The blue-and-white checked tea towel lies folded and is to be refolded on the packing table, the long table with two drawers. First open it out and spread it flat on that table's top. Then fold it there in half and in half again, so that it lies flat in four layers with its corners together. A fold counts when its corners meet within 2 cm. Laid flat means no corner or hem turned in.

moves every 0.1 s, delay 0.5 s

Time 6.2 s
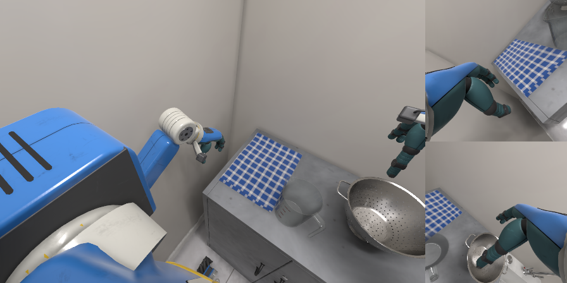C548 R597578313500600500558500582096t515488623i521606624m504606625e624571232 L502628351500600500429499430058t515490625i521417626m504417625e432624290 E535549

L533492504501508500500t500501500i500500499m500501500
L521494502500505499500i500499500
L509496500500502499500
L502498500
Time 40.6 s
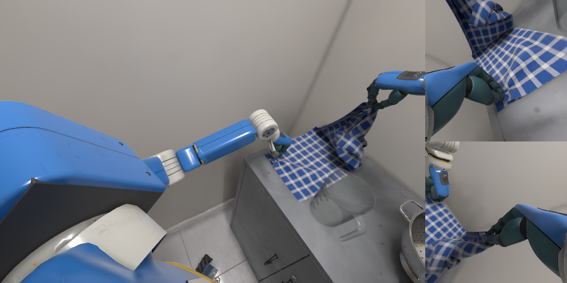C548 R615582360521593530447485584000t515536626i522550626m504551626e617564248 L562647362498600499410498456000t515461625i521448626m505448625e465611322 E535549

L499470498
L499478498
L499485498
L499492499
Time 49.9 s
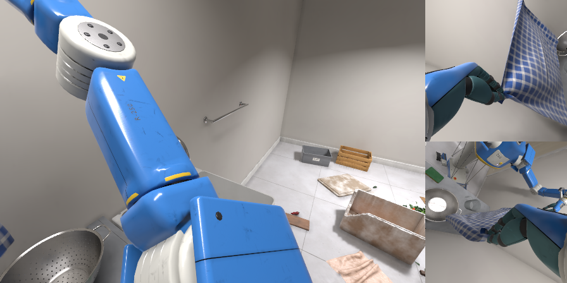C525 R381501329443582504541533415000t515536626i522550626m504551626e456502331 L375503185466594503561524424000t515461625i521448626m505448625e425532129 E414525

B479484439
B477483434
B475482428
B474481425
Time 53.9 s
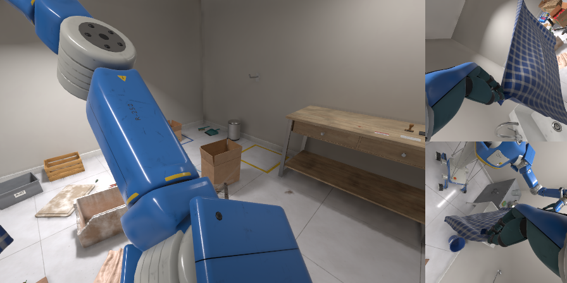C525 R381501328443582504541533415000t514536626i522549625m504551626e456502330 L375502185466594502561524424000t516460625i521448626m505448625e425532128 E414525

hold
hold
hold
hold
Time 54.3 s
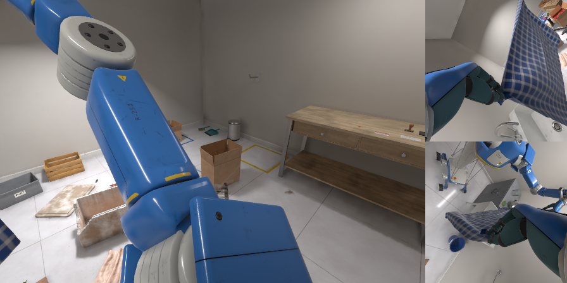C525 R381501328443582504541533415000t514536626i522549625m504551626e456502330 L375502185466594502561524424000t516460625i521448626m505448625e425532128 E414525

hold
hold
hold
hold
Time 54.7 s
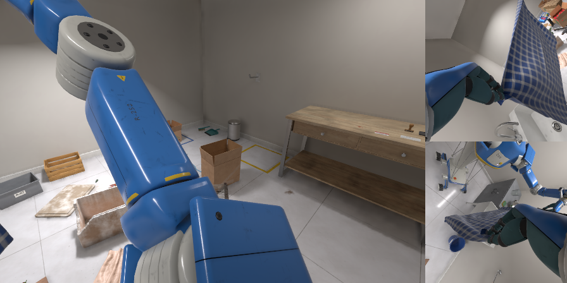C525 R381501328443582504541533415000t514536626i522549625m504551626e456502330 L375502185466594502561524424000t516460625i521448626m505448625e425532128 E414525

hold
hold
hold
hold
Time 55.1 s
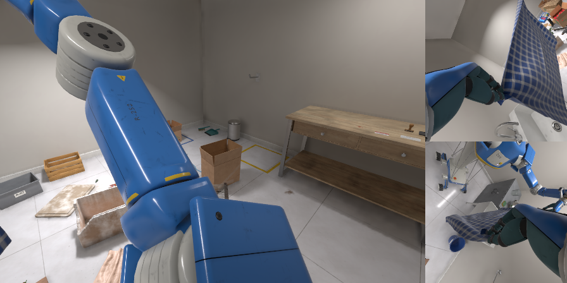C525 R381501328443582504541533415000t514536626i522549625m504551626e456502330 L375502185466594502561524424000t516460625i521448626m505448625e425532128 E414525

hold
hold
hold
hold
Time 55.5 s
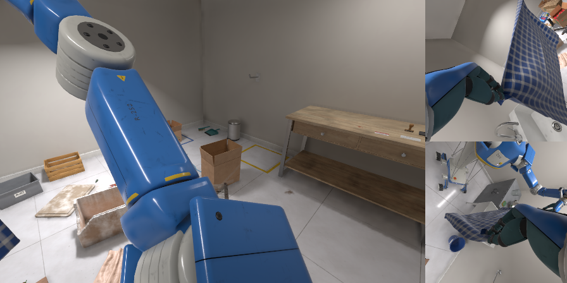C525 R381501328443582504541533415000t514536626i522549625m504551626e456502330 L375502185466594502561524424000t516460625i521448626m505448625e425532128 E414525

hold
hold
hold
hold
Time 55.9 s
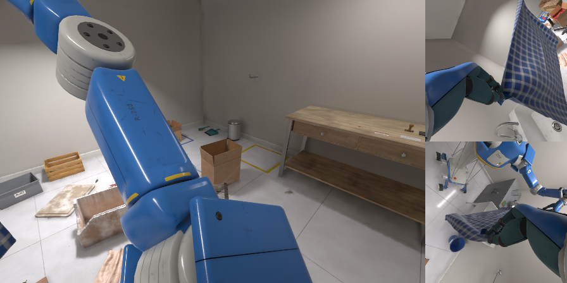C525 R381501328443582504541533415000t514536626i522549625m504551626e456502330 L375502185466594502561524424000t516460625i521448626m505448625e425532128 E414525

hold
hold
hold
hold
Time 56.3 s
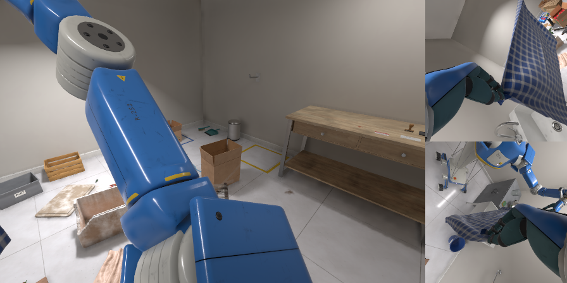C525 R381501328443582504541533415000t514536626i522549625m504551626e456502330 L375502185466594502561524424000t516460625i521448626m505448625e425532128 E414525

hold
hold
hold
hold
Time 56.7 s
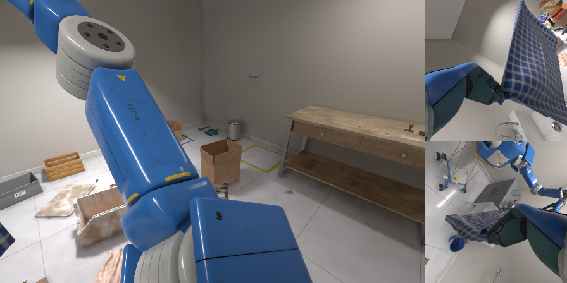C525 R381501328443582504541533415000t514536626i522549625m504551626e456502330 L375502185466594502561524424000t516460625i521448626m505448625e425532128 E414525

B500499498
B502498494
B504495489
B506492483
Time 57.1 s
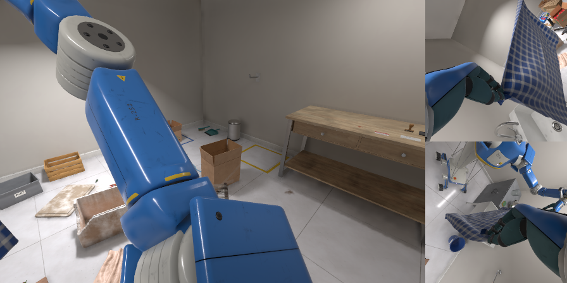C525 R381501328443582504541533415000t514536626i522549625m504551626e456502330 L375502185466594502561524424000t516460625i521448626m505448625e425532128 E414525

B508489476
B510487470
B512484465
B513481460
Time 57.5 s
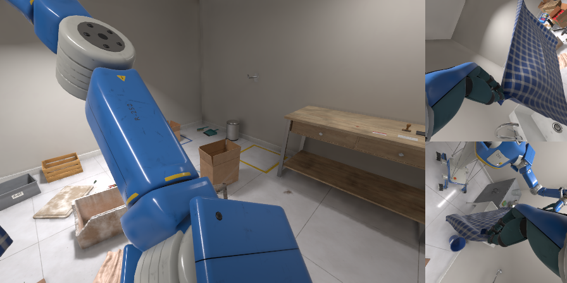C525 R381501328443582504541533415000t514536626i522549625m504551626e455502330 L375502185466594502561524424000t516460625i521448626m505448625e425532128 E414525

B515479454
B516477449
B517474444
B519472439
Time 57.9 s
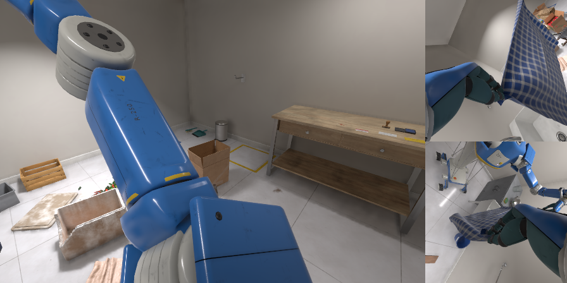C524 R380501329443582505541533415000t513536626i522549625m504551626e455502330 L375503185466594503561524424000t516460625i521448626m505448625e426532128 E414525

B520470435
B521468432
B522467429
B524465424
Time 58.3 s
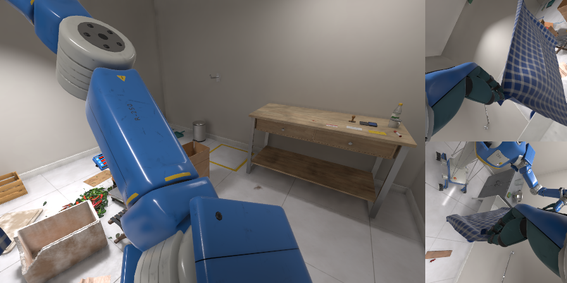C525 R381501329443582504541533415000t513536626i522549625m504551626e455502328 L375502185466594503561524424000t516460625i521448626m505449625e428532126 E414525

B524464421
B525462419
B525461416
B526460416
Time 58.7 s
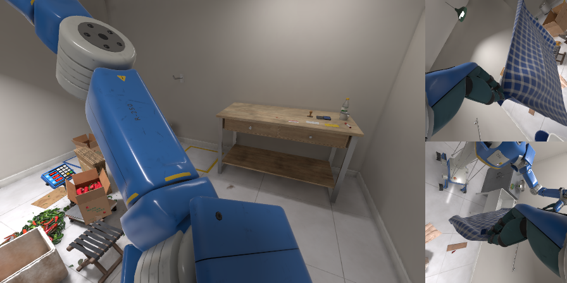C524 R381501329443582504541533415000t513536626i522549625m504551626e455502328 L375503185466594503561524424000t516460625i521448626m505449625e429532125 E414525

B526459413
B527458411
B526459412
B527458410
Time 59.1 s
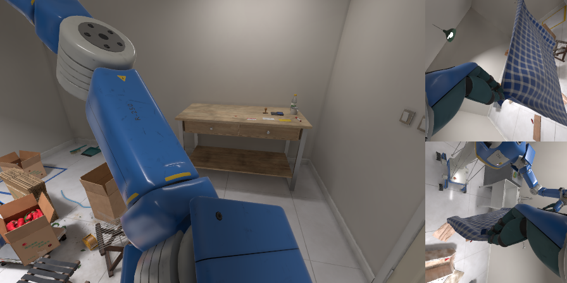C524 R381501329443582504541533415000t513536626i522549625m504551626e455502328 L375503185466594503561524424000t516460625i521448626m505449625e429532125 E414525

B527459412
B527459412
B526460413
B525460414
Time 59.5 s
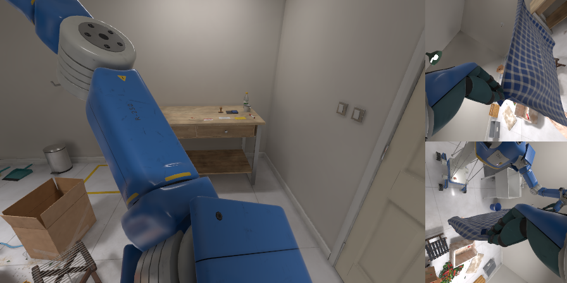C525 R381501329443582504541533415000t513536626i522549625m504551626e455502327 L375503185466594503561524424000t516460625i521448626m505449625e430532124 E414525

B525461416
B525462419
B525463421
B524464424
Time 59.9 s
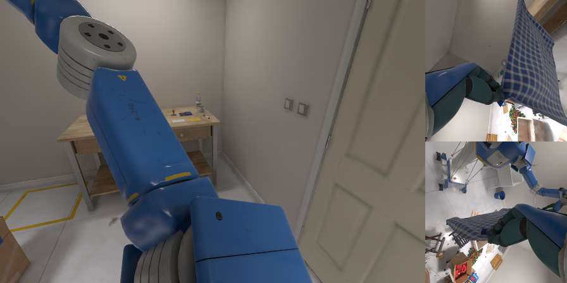C525 R381501328443582504541533415000t513536626i522549625m504551626e455502327 L375503185466594502561524424000t516460625i521448626m505449625e430532124 E414525

B522466426
B521468431
B521469433
B519472439
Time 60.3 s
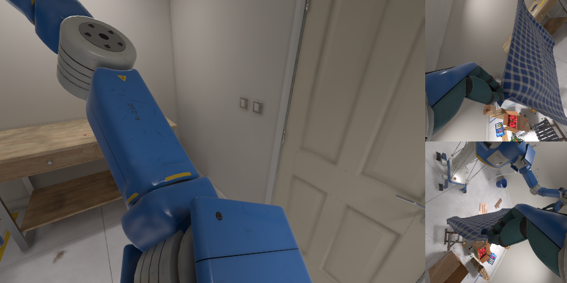C525 R381501328443582504541533415000t513536626i522549625m504551626e455502327 L375502185466594502561524424000t516460625i521448625m505448625e429532124 E414525

B518474443
B516476448
B515478452
B513481458
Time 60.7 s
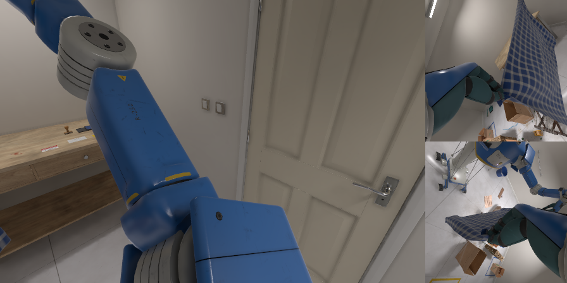C525 R381501329443582504541533415000t513536626i522549625m504551626e455502327 L375502185466594502561523424000t516459625i521449625m505448625e429532124 E414525

B512484463
B510486469
B508488475
B507491481
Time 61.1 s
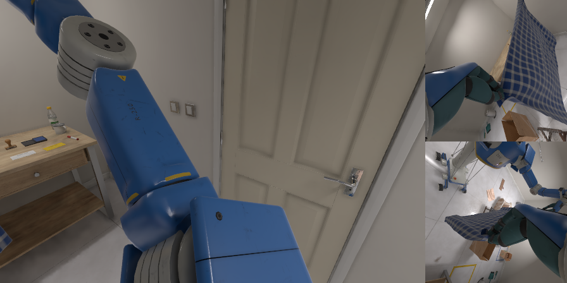C525 R381501328443582504541533415000t513536626i522549625m504551626e455502327 L375502185466594502561523424000t516459624i521449625m505448625e428532125 E414525

B505494486
B503497492
B502499497
B506500499
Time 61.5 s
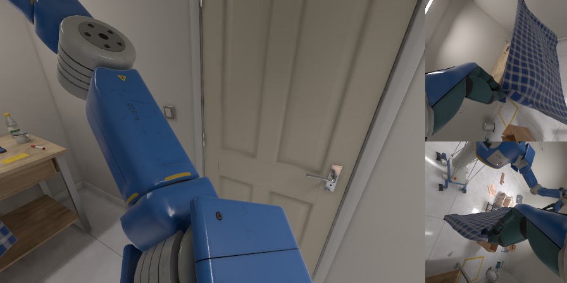C525 R381501328443582504541533415000t513536626i522549625m504551626e456502328 L375502184466594502561523424000t516458624i521451624m504448625e426532126 E414525

B514499498
B524498496
B532497494
B540496493
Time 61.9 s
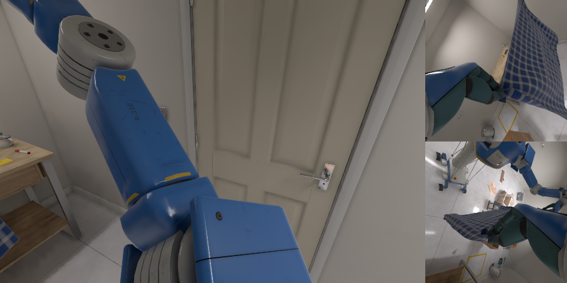C525 R381501328443582504541533415000t513536626i522549625m504551626e456501329 L375502184466594502561523424000t516458624i521450625m504448625e425532127 E414525

B547495492
B553494491
B559494489
B564493488
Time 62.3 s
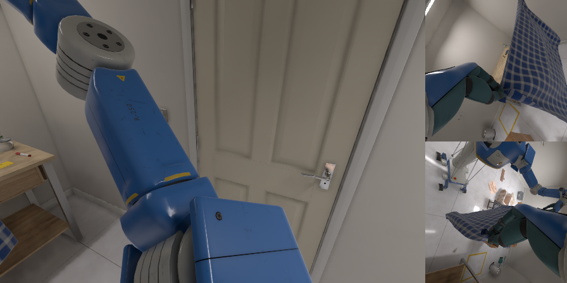C524 R380500328442581504541534415000t513536626i522549625m504551626e455502331 L374502185466594503561524425000t516458624i521450625m504448625e424532129 E414525

B567493488
B570493487
B573493487
B572493487
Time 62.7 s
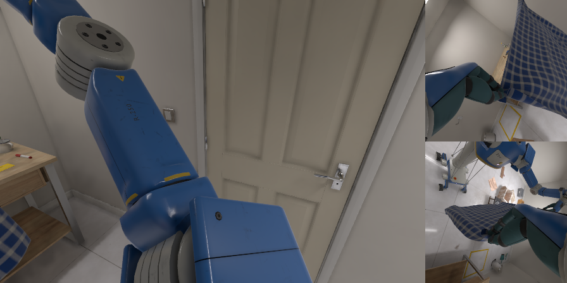C525 R380501329443582504541533415000t513536626i522549625m504551626e458502329 L374503185466594502561524424000t516458624i521450625m504448625e428532128 E414525

B572492487
B571492487
B570492487
B567493488
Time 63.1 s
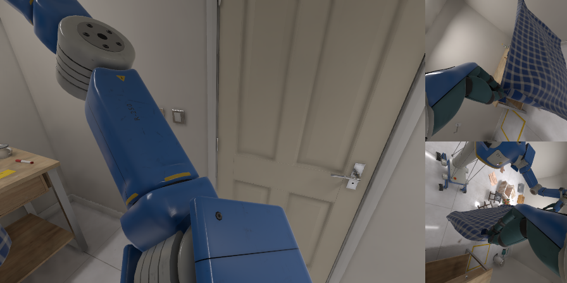C525 R380501328443582504541533415000t513536626i522549625m504551626e458502329 L374502185466594502561524424000t516458624i521450625m504448625e428532127 E414525

B561494489
B556495490
B551495490
B543496492
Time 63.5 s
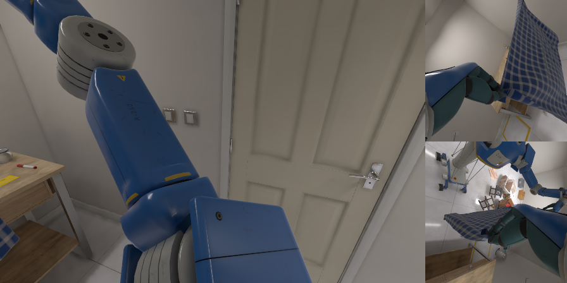C525 R381501329443582504541533415000t513536626i522549625m504551626e459502330 L375502185466594502561524424000t516458624i521450625m504448625e429532128 E414525

B536496494
B528497495
B520498496
B512499497
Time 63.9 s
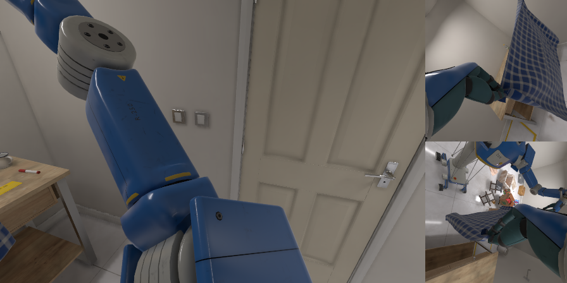C525 R381501329443582504541533415000t513536626i522549625m504551626e459502329 L375503185466594502561523424000t516458624i521450625m504448625e429532127 E414525

B505500499
B505503499
B511507498
B519511496
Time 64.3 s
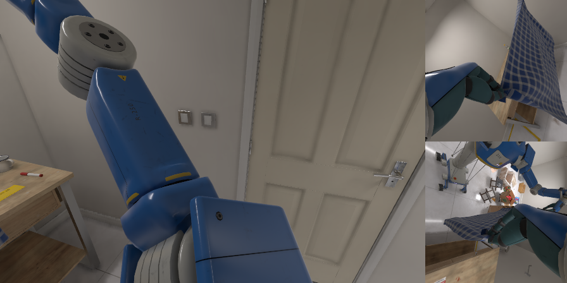C525 R381501329443582504541533415000t513536626i522548625m504551626e458501330 L375503185466594502561523424000t516458624i521450625m504448625e427532128 E414525

B527515494
B534519492
B541522491
B545525490
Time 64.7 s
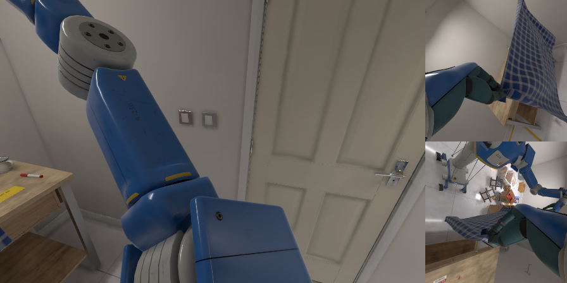C525 R381501329443582504541533415000t513536626i522548625m504551626e456502330 L375502185466594502561524424000t516458624i521450625m504448625e425532128 E414525

B551528489
B555530488
B559532487
B561533486
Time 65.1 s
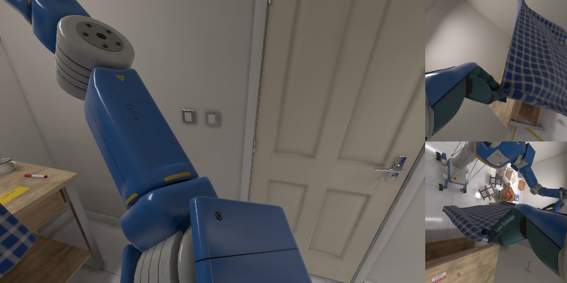C525 R380501328443582504541533415000t513536626i522548625m504551626e456502330 L374502184466594502561524424000t516458624i521450625m504448625e426532128 E414525

B563534486
B565535486
B564535486
B565535486
